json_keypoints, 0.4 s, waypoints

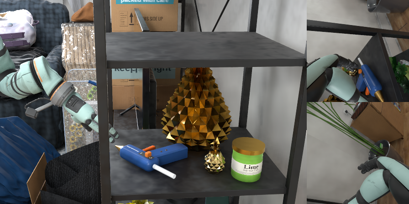R 497 -98 915, 39 92 7, 84 -33 -43, 81, tips 13 -10 103, 18 89 104, 3 90 105. L 450 361 751, 14 58 -80, -99 13 -7, 81, tips 13 11 103, 18 -88 105, 4 -90 105. Camera 1081 -195 1125, -60 72 -33, 77 64 1
{"right": {"points": [449.9, -208.1, 906.6, 454.9, -81.7, 937.0, 539.5, -114.7, 893.5], "thumb": [12.6, -10.3, 103.3], "index": [17.8, 89.0, 104.3], "middle": [3.4, 89.6, 105.3]}, "left": {"points": [433.8, 291.4, 846.8, 400.3, 367.7, 746.9, 499.8, 355.0, 754.4], "thumb": [13.1, 11.1, 103.1], "index": [17.7, -88.3, 104.5], "middle": [3.6, -89.8, 105.3]}}

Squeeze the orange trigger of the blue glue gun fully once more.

{"right": {"points": [449.9, -208.4, 906.7, 454.9, -81.9, 936.9, 539.5, -114.9, 893.5]}, "left": {"points": [385.1, 252.2, 848.8, 350.9, 328.5, 749.0, 450.5, 316.0, 756.2], "thumb": [13.2, 12.0, 102.7], "index": [17.9, -90.4, 103.8], "middle": [3.6, -90.3, 105.4]}}
